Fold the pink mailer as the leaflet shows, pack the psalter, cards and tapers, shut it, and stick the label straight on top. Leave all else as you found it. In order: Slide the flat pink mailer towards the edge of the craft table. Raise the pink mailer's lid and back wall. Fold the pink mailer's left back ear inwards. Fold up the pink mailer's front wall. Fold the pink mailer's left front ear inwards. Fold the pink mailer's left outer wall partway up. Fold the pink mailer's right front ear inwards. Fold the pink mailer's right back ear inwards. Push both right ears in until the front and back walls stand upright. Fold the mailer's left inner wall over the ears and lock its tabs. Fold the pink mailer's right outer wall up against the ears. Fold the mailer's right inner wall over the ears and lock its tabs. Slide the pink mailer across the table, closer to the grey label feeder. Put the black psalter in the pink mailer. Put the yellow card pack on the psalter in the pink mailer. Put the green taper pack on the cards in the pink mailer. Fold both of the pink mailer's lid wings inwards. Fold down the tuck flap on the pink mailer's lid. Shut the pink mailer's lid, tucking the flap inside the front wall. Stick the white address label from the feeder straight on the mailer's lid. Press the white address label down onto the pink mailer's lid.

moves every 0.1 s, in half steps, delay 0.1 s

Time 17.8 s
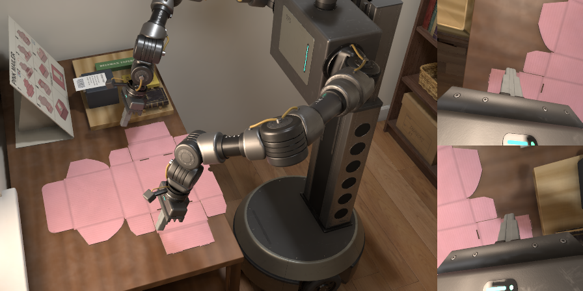C544 R419821599465593488467500594000e460727657 L457821489465593488467500594000e534730485

R506550501e497550500 L504550502
R531518511e495512514 L533516513
R557506522 L559506520
R578504529500498497500 L576504527
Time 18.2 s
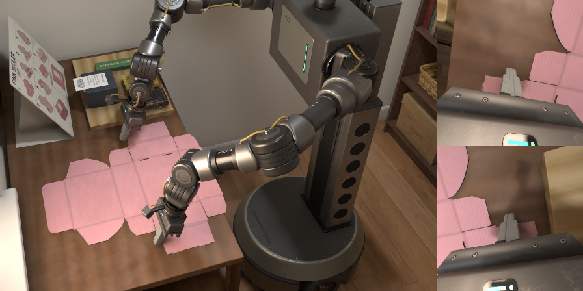C544 R421830599463592487467500594000e459733659 L459830490465593487467500594000e536733484

R583504529 L580504529
R582504531 L583504529
R578504529 L579504527
R551504521 L555504518
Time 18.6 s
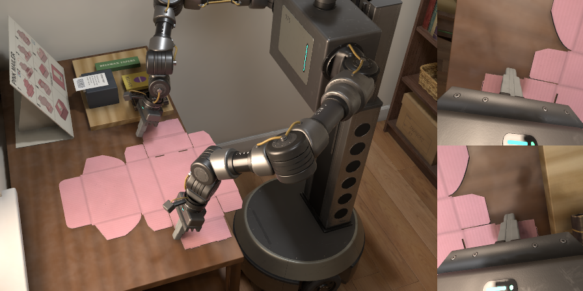C544 R436830605464592487466500594000e458731665 L474830495464592487467500594000e545733477

hold
hold
hold
R515476491496510495500e503476490 L490468497508500501500
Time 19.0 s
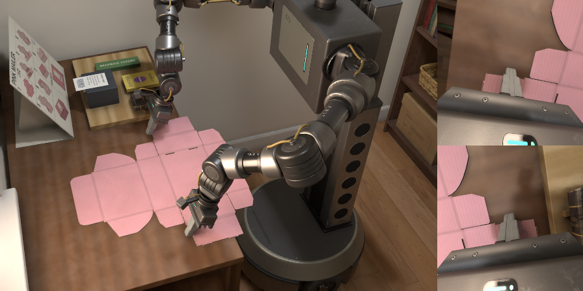C544 R440830606464592487466500594000e458731666 L479830497464592487467500594000e547733476

R533454477490522493500 L478436497516502505513
R560452456477540490500 L458432497535504516500
R584478445470552488500 L449458499551506524524
R599498439466560486500 L441476495562506528500
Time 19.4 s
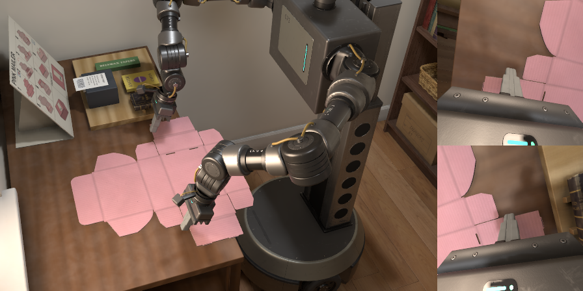C544 R448823601466593484485512598000e458728662 L473821497458591502469484594009e555731472

R600502436468560484500 L435478494564508531519
R600502436467562483500 L436478496564508531500
R599500439465562484500e522526427 L439476499564508534510
R602500439465562484500e531518416 L439476499564506534500
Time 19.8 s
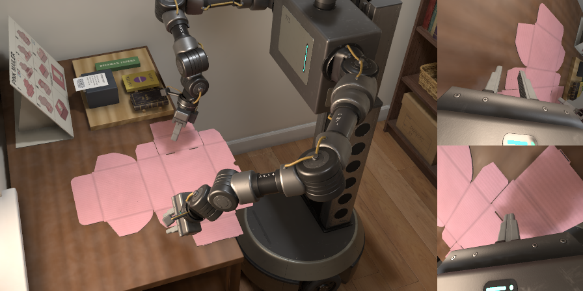C544 R468824588468592476527533591000e462734650 L461816496444572540480441578041e559742470

R600502440466560486500e541500400 L438478498566506533511
R593508444469556486500e552490397 L438478498564508531500
R576514454473548488500e551486405 L443480498560508529500
R545522473484530492500e536502442 L464490500540504519500
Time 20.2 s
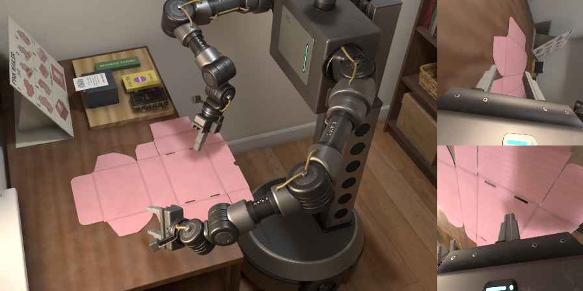C544 R487824577465589469561546564000e471734630 L449812496435536567499411547056e551760478

R518528491e513516475
R503526500
R500518503
R500512500
